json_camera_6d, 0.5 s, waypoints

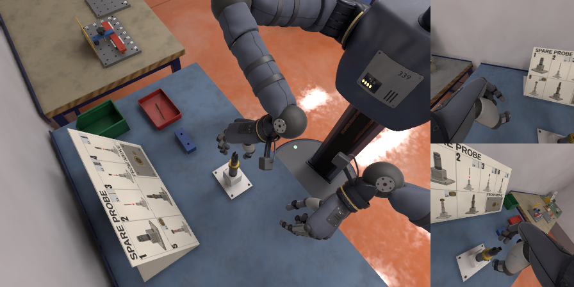R 58 25 769, 0 48 88, -93 -32 18, 42, tips 14 18 125, 24 75 125, 6 75 125, -10 40 66, -22 39 59. L 177 175 664, -54 14 83, 44 -80 42, 13, tips 15 -27 124, 15 -67 126, 7 -43 74, -10 -40 66, -21 -39 60. Base. Camera 1723, -1 -47 -88
{"right": {"position": [0.058, 0.025, 0.769], "rotation": [-0.371, 0.817, -0.442, -0.928, -0.325, 0.180], "gripper": 0.042, "thumb": [0.014, 0.018, 0.125], "index": [0.024, 0.075, 0.125], "middle": [0.006, 0.075, 0.125], "ring": [-0.010, 0.040, 0.066], "little": [-0.022, 0.039, 0.059]}, "left": {"position": [0.177, 0.175, 0.664], "rotation": [-0.718, -0.590, -0.371, 0.437, -0.796, 0.420], "gripper": 0.013, "thumb": [0.015, -0.027, 0.124], "index": [0.015, -0.067, 0.126], "middle": [0.007, -0.043, 0.074], "ring": [-0.010, -0.040, 0.066], "little": [-0.021, -0.039, 0.060]}, "base": [0.000, 0.000, 0.000]}

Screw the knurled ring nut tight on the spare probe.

{"right": {"position": [0.028, -0.043, 0.735], "rotation": [-0.123, 0.760, -0.638, -0.992, -0.094, 0.079], "gripper": 0.042, "thumb": [0.014, 0.018, 0.124], "index": [0.024, 0.075, 0.125], "middle": [0.006, 0.075, 0.124], "ring": [-0.010, 0.040, 0.066], "little": [-0.021, 0.039, 0.059]}, "left": {"position": [0.177, 0.174, 0.664], "rotation": [-0.718, -0.590, -0.370, 0.437, -0.795, 0.420], "gripper": 0.013, "thumb": [0.015, -0.028, 0.124], "index": [0.015, -0.067, 0.126], "middle": [0.007, -0.043, 0.075], "ring": [-0.010, -0.040, 0.066], "little": [-0.021, -0.039, 0.060]}, "base": [0.000, 0.000, 0.000]}
